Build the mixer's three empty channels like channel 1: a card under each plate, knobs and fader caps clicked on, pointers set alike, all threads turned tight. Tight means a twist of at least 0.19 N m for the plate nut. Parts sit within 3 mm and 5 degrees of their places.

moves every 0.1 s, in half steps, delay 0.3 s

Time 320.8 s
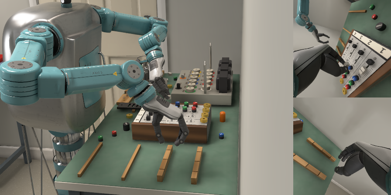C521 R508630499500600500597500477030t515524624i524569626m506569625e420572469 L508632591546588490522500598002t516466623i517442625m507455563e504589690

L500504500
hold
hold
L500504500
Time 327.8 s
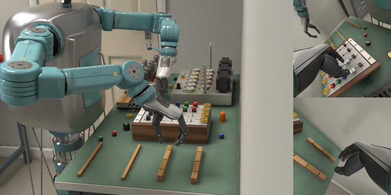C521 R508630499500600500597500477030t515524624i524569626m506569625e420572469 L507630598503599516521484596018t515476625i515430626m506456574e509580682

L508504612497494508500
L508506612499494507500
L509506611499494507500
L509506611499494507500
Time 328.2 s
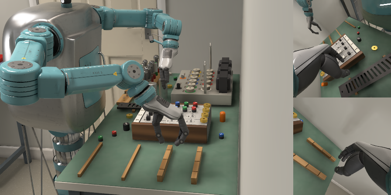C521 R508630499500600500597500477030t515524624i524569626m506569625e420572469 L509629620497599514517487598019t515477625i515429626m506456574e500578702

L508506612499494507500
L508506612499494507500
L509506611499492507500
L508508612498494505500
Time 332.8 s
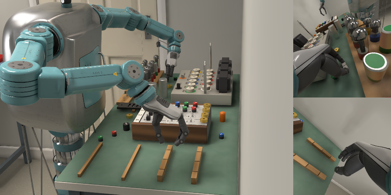C521 R508630499500600500597500477030t515524624i524569626m506569625e420572469 L514660725474597499495500600009t515471624i515437626m506456569e473581727

L501430493m500500497
L498410486
L498402468
L496408450499498503500
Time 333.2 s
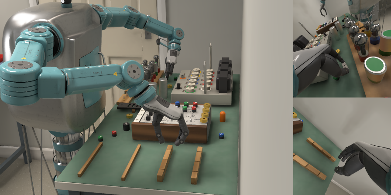C521 R508630499500600500597500477030t515524624i524569626m506569625e420572469 L515655725474597499495500600009t515471624i515437626m507456566e471579728

L495428426499490503500
L495452409498482501500
L492476397498476501500
L491494391498470501500
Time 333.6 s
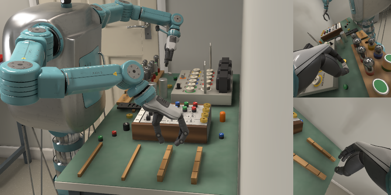C521 R508630499500600500597500477030t515524624i524569626m506569625e420572469 L514635719474597499495500600009t515471624i515437626m507456563e463571733

L492504388498468501500
L493506390497468499500
L493506390497468499500
L493506390498468501500
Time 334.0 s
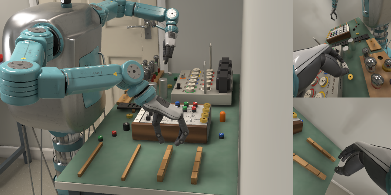C521 R508630499500600500597500477030t515524624i524569626m506569625e420572469 L512629698474597495478499598009t515471624i515437626m507456563e455567735

L493508390500468500500
L492508388500468500500
L492506388497468499500
L492504388497468499500
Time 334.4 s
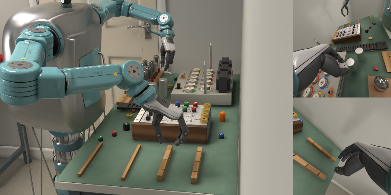C521 R508630499500600500597500477030t515524624i524569626m506569625e420572469 L511630674476596489457499590009t515471624i515437626m507456563e454566735

L491504389498468501500
L492504388498468501500e577536466
L493504390500468500500
L496504391499468498500
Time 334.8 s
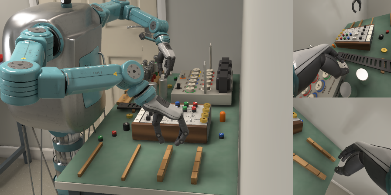C521 R508630499500600500597500477030t515524624i524569626m506569625e420572469 L509631650479597484437499578009t515471624i515437626m507456563e462570733

L493506390499468498500
L495504389499466498500
L493502390497466499500e590562378
L493502390497468499500e578554365
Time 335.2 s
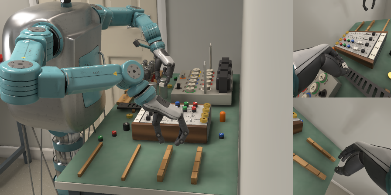C521 R508630499500600500597500477030t515524624i524569626m506569625e420572469 L507632626483597480422499562009t515471624i515437626m507456563e480580723

L491504391500470500500e563550355
L491506395500470500500e543544354
L492510408500474500500e524534371
L493514425500480500500e509524397
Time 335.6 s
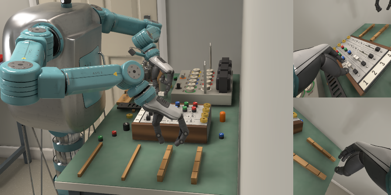C521 R508630499499600500597501477030t515524624i524569626m506569625e420573469 L505633603489596476409500542009t515471624i515437626m507456563e499593697

L496518448499488498500
L498520470
L499514487
L499506498500500500500
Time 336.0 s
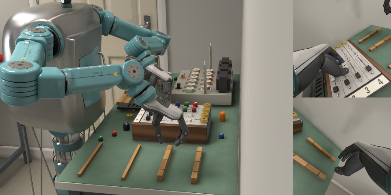C521 R508630499500600500597500477030t515524624i524569626m506569625e420572469 L504635583493597475403499524009t515471624i515437626m507456563e505601670

hold
L500500500
L500500500
L500504500
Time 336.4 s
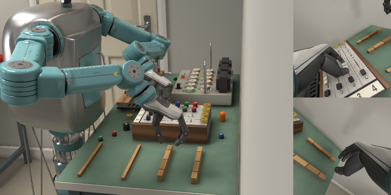C521 R508630499500600500597500477030t515524624i524569626m506569625e420572469 L503638579495596474402500522009t515471624i515437626m507456563e504603666

L501510502
L503512501
L502510499
L500508500
L498508501
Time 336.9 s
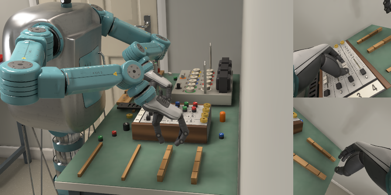C521 R508630499500600500597500477030t515524624i524569626m506569625e420572469 L504639579495597474402500522009t515471624i515437626m507456563e504603666

L500510500
L500512500
L500508500
hold
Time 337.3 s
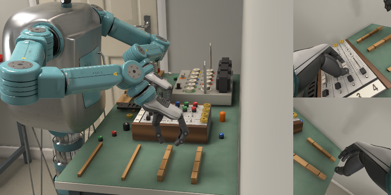C521 R508630499500600500597500477030t515524624i524569626m506569625e420572469 L504641579495597474402500522009t515471624i515437626m507456563e503604666

hold
Lt501493498i501507498
Lt500499500i500501500
Lt500501500i500499500
Lt500502500i500498500
Lt500502500i500498500
Lt500503500i500497500
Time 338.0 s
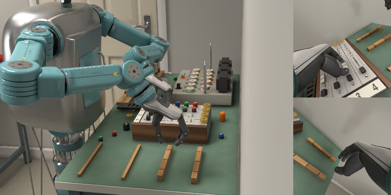C521 R508630499500600500597500477030t515524624i524569626m506569625e420572469 L504642579495597474402500522012t515472625i515436626m507456563e503605667

hold
L500500500t500501500i500497500m500499503
Li500499500m500501507
Lm500502508
Lm500501506
Lm500500504
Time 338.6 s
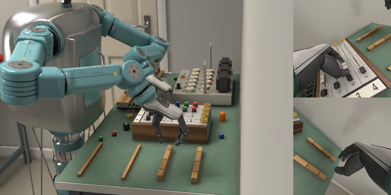C521 R508630499500600500597500477030t515524624i524569626m506569625e420572469 L504642579495597474402500522016t515475624i515432626m507456564e503605667

hold
Lm500500502
Lm500499501
L500490500
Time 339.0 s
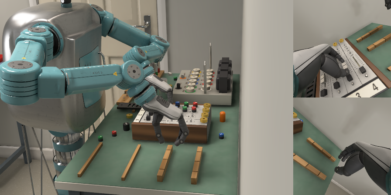C521 R508630499500600500597500477030t515524624i524569626m506569625e420572469 L504642579495597474402500522016t515475624i515432626m507457573e503605667

L500470500
L496464500508500503500
L487476499524502510500e516470456
L482488499537502515500e518466438
L480496498541504515500e516458435
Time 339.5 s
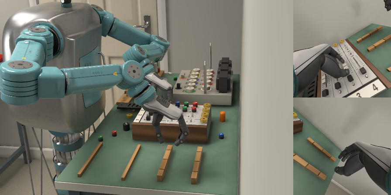C521 R508630499500600500597500477030t515524624i524569626m506569625e420572469 L504639579495596474402500521016t515475624i515432626m507456574e503604666

L484502498531502513500e514458451
L494504500516500506500e510468476
L498506501e507482495
L500508500e505488502
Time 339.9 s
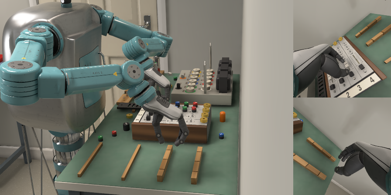C521 R508630499500600500597500477030t515524624i524569626m506569625e420572469 L500636580486599497403487522016t515475624i515432626m507456574e507597655

L500512500e503492503
L500512500
L500514500
L497520499i500499500
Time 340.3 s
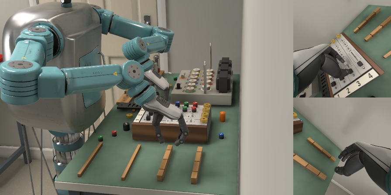C521 R508630499500600500597500477030t515524624i524569626m506569625e420572469 L499638580483598504404483521016t515475624i515432626m507456574e508592652

L497526497
L495532498i500496501
L493534499502502504500i500494501
L491536499i499492502
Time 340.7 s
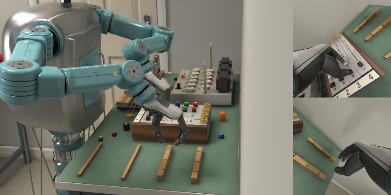C521 R508630499500600500597500477030t515524624i524569626m506569625e420572469 L500639580484599503403484520014t515475624i515435625m507456574e508592652

L489538500i499490503
L490536506i499487504
L490534513i499485505
L491534515i499483505
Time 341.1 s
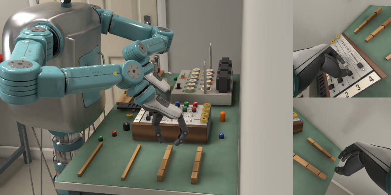C521 R508630499500600500597500477030t515524624i524569626m506569625e420572469 L500640579486599502403486521012t515475624i516439622m507456574e508592652

L493532514i498482505
L492530512i498480504
L493522509i497479504
L494510507i497478504
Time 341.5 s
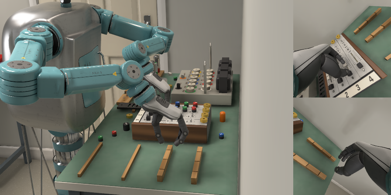C521 R507630499500600500597500477030t515524624i524569626m506569625e420572469 L500640579486599501403486521012t515475624i517439623m507456574e508592653

L496496506i497478503
L500486504e505482496
L503480501i497486500e509468496
L499476498i500505499e509466496
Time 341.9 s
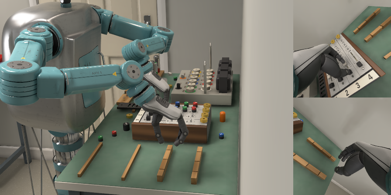C521 R507630499500600500597500477030t515524624i524569626m506569625e420572469 L499639579485599502404485522015t515475624i516434626m507456574e508592653

L497482499i501514499e506476498
Li502514498
Li501509499
hold
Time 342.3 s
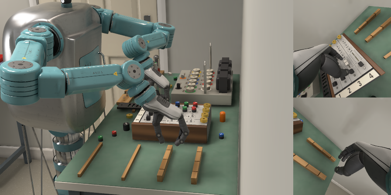C521 R508630499500600500597500477030t515524624i524569626m506569625e420572469 L499635580483599503404483521023t515475624i513417627m507456574e510587652

hold
L493500499500514500500t500499500i500501500
L485500495499530498500
L475500491498546496500
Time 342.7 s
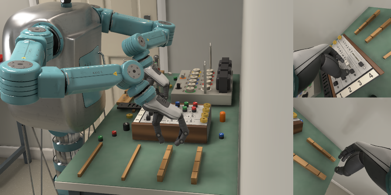C521 R508630499500600500597500477030t515524624i524569626m506569625e420572469 L499634580483599503404483521017t515475624i515431626m507456574e510586652

L468500490498556496500
L463500489498564496500
L461500490497568497500e506486519
L459500491497570497500
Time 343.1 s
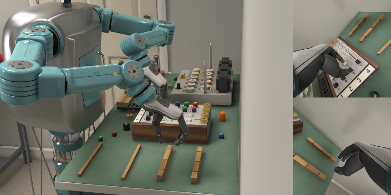C521 R508630499500600500597500477030t515524624i524569626m506569625e420572469 L496634579485599506410484540016t515474625i515432626m507456574e510585653

L459500491497570499500
L460500488496570500500
L461500490496570500500
L461500490496570500500e503486507
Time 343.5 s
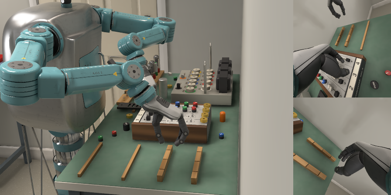C521 R508630499500600500597501477030t515524624i524569626m506569625e420573469 L488634577493599510439487578015t515474625i515432626m507456574e511583657

L461500490496570500500e502484499
L461500490496568500500e502486495
L461500490496570502500
L461500490496570502500
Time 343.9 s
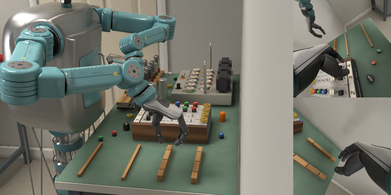C521 R508630499500600500597500477030t515524624i524569626m506569625e420572469 L479634575499600510486490599015t515474625i515432626m507456574e512581659

L464500491494570502500
L462502492494570502500
L461502490496570502500
L463504489497570503500
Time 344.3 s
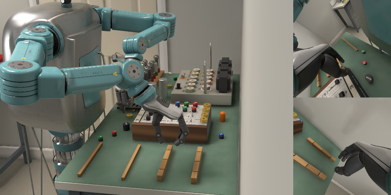C521 R508630499500600500597500477030t515524624i524569626m506569625e420572469 L471634573502600506537493593015t515474625i515432626m507456574e512578656

L463506489497570503500
L464508491497570503500
L461512490499568503500
L454528489499554503500e469542441
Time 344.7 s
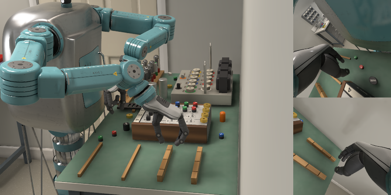C521 R508630499500600500597500477030t515524624i524569626m506569625e420572469 L463634571503600502578497563015t515474625i515432626m507456574e510580648

L447544487499536503500e463564453
L456558488500518500500e462570470
L470564491e467566488
L485556495e472556501
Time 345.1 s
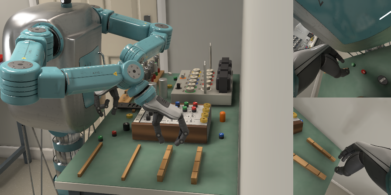C521 R508630499500600500597500477030t515524624i524569626m506569625e420572469 L454638568500600500598500520015t515474625i515432626m507456574e505587635

L496542500e483538505
L500522500
hold
hold
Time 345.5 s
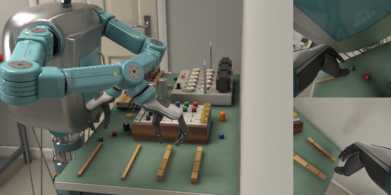C521 R508630499500600500597500477030t515524624i524569626m506569625e420572469 L447650567500600500599500512015t515474625i515432626m507456574e498601632

L500500500
L500502500
L500512504e492518508
L500522506e485534515
L500526504
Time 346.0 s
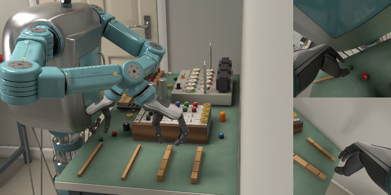C521 R508630499500600500597500477030t515524624i524569626m506569625e420572469 L447653567500600500599500513015t515474625i515432626m507456574e497603632

L501522502
L500514500
hold
hold
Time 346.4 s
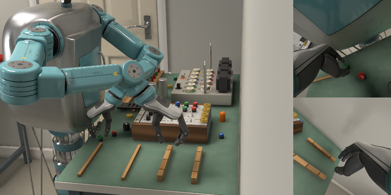C521 R508630499500600500597500477030t515524624i524569626m506569625e420572469 L447657568500600500599500513015t515474625i515432626m507456574e495608634

hold
Lt500495500i500507500
hold
Lt500495500i500507500
Lt500495500i501507500
Lt500495500i501507500
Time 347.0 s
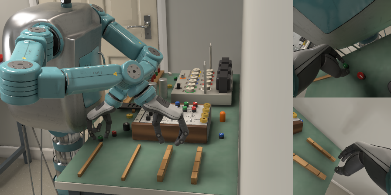C521 R508630499500600500597500477030t515524624i524569626m506569625e420572469 L447658568500600500599500513014t515473625i515433626m507456574e494609634

Lt500499499i501503499
Lt500495498i501507497
Lt501490497i502511496m500500497
Lt502487496i502512496
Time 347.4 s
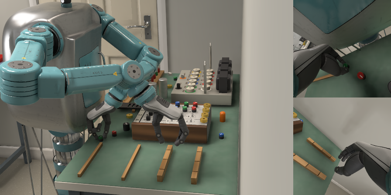C521 R508630499500600500597500477030t515524624i524569626m506569625e420572469 L447658568500600500599500513005t515469625i516440627m507456574e494609634

Lm500500497
Lt501487496m500500497
Lm500500497
Lm500500497
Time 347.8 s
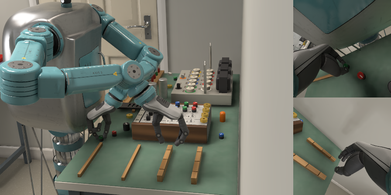C521 R508630499500600500597500477030t515524624i524569626m506569625e420572469 L447658568500600500599500513004t515469624i516442626m507456572e494609634

hold
Lm500500497
L500490500498498501500
L500470500498494501500
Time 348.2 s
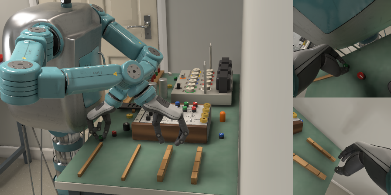C521 R508630499500600500597500477030t515524624i524569626m506569625e420572469 L447658568500600500599500513004t515468624i516442626m507456568e494609634

L507446501500486500500t502488497m500500497
L516426502502476499500
L535418505501466502500
L557422507501462502500
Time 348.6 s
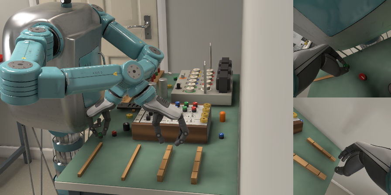C521 R508630499500600500597500477030t515524624i524569626m506569625e420572469 L447654567500600499599500516004t515468624i516442626m507456565e495608634

L579440508500462500500
L594462508500462500500
L602482510500462500500
L606492510500462500500
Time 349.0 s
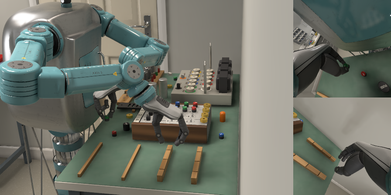C521 R508630499500600500597500477030t515524624i524569626m506569625e420572469 L456637569500600500592500540004t515468624i516442626m507456563e501602640

L606498510500462500500e514484548
L606500510500462500500
L606500510500462500500
L604498511500462500500
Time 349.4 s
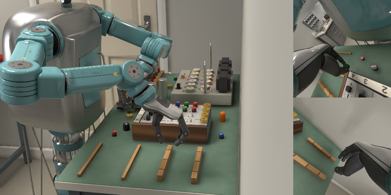C521 R508630499500600500597500477030t515524624i524569626m506569625e420572469 L478634570500600500577501564004t515468624i516442626m507456563e506598652

L604500511499462498500
L602502510501464497500
L593504509502468499500
L579506508500472500500
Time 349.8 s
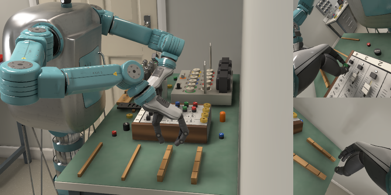C521 R508630499500600500597500477030t515524624i524569626m506569625e420572469 L501633572499600499556501583004t515468624i516442626m507456563e507596660

L559512506499478498500
L536518504499484498500
L518518501
L506510500500496500500
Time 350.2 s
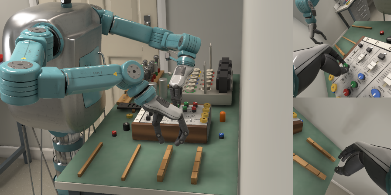C521 R508630499500600500597500477030t515524624i524569626m506569625e420572469 L520634574499600500536501593004t515468624i516442626m507456563e508594662

hold
hold
hold
L499500498
